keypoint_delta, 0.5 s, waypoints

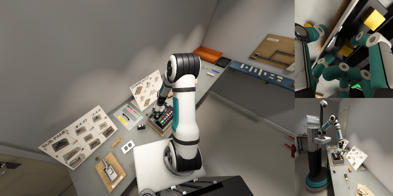R 95 825 484, -8 99 -6, 44 -2 -90, 55, tips 0 -59 147, 33 -11 147, -12 -17 93, -16 22 149, -26 -8 149. Base. Camera 921, 0 77 64, 100 0 0

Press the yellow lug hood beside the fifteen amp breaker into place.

R475487477518501507515503516t500500500i499500500m500500500r501498499l502501499 B500500500
